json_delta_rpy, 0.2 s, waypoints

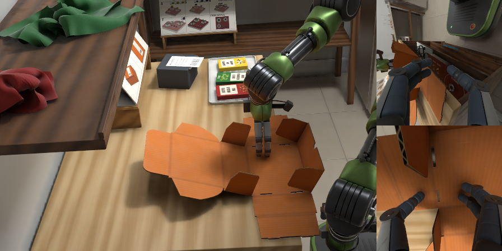R 420 72 19, 1 0 -100, -1 100 0, 68, tips 0 -38 145, 12 50 146, -12 45 146. L 295 418 8, 0 -82 -57, 0 57 -82, 30, tips 0 24 146, 12 -23 146, -12 -23 146. Base. Camera 525 1422 912, 6 -85 -52, -100 -2 -8

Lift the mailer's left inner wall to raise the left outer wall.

{"right": {"position": {"x": -2.3, "y": -5.3, "z": -12.2}, "rotation": {"roll": -0.7, "pitch": 0.4, "yaw": -0.2}, "grip": 0.61, "thumb": {"thumb_x": 0.0, "thumb_y": -9.2, "thumb_z": 0.9}, "index": {"index_x": 0.0, "index_y": -3.4, "index_z": 0.9}, "middle": {"middle_x": 0.0, "middle_y": 2.8, "middle_z": 0.9}}, "left": {"position": {"x": 2.0, "y": 0.0, "z": -0.3}, "rotation": {"roll": 0.0, "pitch": 0.1, "yaw": 0.0}, "grip": 0.23, "thumb": {"thumb_x": 0.0, "thumb_y": 0.0, "thumb_z": 0.2}, "index": {"index_x": 0.0, "index_y": 0.1, "index_z": 0.1}, "middle": {"middle_x": 0.0, "middle_y": -0.4, "middle_z": 0.1}}, "base": {"forward": 0.0, "left": -0.1, "turn_left": 0.0}}
